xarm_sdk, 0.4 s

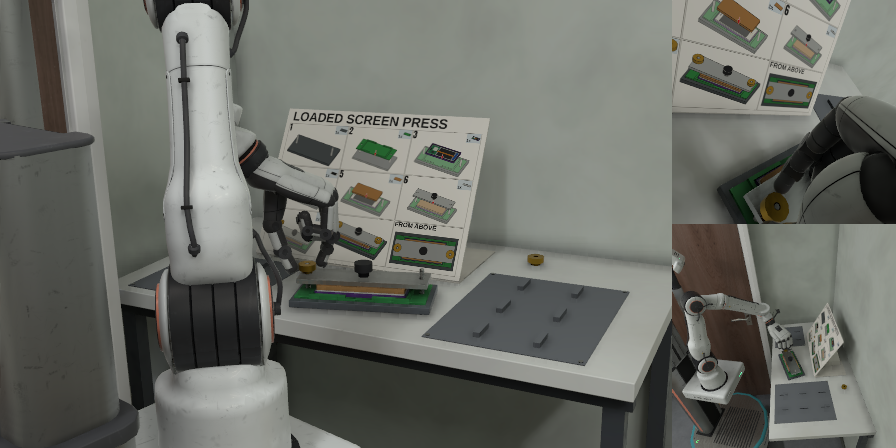R 473 272 67, 5 -3 -100, 86 -50 6, 17, tips 20 38 177, 23 91 178, 10 63 98, -14 59 89, -30 58 79. Base. Camera -498 -710 519, 70 66 -27, 68 -73 -3
arm.set_servo_cartesian([472.9, 272.4, 66.6, 176.6, -0.1, 59.8])
arm.set_gripper_position(109)
arm.move_thumb(20.4, 38.5, 176.9)
arm.move_index(23.0, 91.1, 178.3)
arm.move_middle(9.7, 63.4, 98.5)
arm.move_ring(-13.9, 59.3, 88.5)
arm.move_little(-30.4, 57.8, 79.4)
base.move(0.0, 0.0, 0.0)

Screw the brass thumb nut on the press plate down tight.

arm.set_servo_cartesian([472.8, 272.1, 66.5, 176.6, -0.1, 59.8])
arm.set_gripper_position(12)
arm.move_thumb(1.8, 50.2, 176.1)
arm.move_index(41.3, 80.6, 177.5)
arm.move_middle(9.6, 63.3, 98.4)
arm.move_ring(-13.9, 59.3, 88.7)
arm.move_little(-30.0, 57.9, 79.4)
